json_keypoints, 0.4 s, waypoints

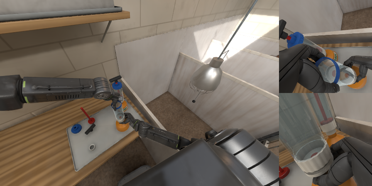R 479 -48 945, 40 81 -44, 90 -44 1, 34, tips 13 11 104, 17 58 105, 3 57 106, -10 61 102, -23 61 91. L 474 -45 1119, -18 12 -98, -82 54 21, 53, tips 14 -9 105, 18 -74 105, 3 -74 105, -11 -67 102, -23 -68 91. Base. Camera 126 -33 1570, 62 -28 -73, -41 -91 0
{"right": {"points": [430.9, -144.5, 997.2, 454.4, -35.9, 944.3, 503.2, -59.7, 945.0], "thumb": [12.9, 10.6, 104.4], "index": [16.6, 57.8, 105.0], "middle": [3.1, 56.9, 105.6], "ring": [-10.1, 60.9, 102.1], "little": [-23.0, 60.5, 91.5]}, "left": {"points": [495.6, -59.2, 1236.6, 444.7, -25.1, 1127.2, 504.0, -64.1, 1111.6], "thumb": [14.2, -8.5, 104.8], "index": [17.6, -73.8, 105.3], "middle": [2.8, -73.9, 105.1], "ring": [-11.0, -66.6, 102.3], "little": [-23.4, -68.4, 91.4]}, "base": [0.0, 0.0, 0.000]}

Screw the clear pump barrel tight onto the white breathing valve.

{"right": {"points": [431.4, -145.3, 995.7, 461.3, -39.6, 943.6, 496.6, -56.7, 943.8], "thumb": [14.8, 46.3, 93.4], "index": [16.6, 41.5, 99.9], "middle": [3.6, 48.3, 102.6], "ring": [-10.2, 55.9, 101.1], "little": [-24.0, 58.0, 91.4]}, "left": {"points": [475.0, -68.4, 1236.2, 477.3, -15.4, 1124.7, 474.8, -71.8, 1112.8], "thumb": [12.0, -43.5, 95.7], "index": [17.2, -49.8, 102.2], "middle": [3.9, -59.9, 103.2], "ring": [-10.6, -62.8, 102.0], "little": [-23.4, -68.3, 91.4]}}
